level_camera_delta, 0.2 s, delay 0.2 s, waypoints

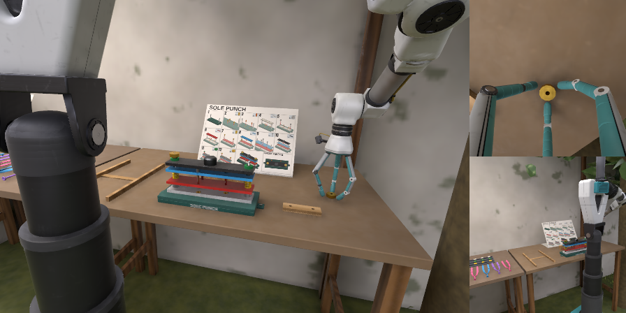R 340 335 722, 0 100 0, 100 0 4, 43, tips 0 -28 199, 24 14 200, -24 14 200. Base. Camera 351, 1 29 96, 100 -4 0

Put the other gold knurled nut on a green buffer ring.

R500500500500500500489t500504500i495497500m505497500 B500500500
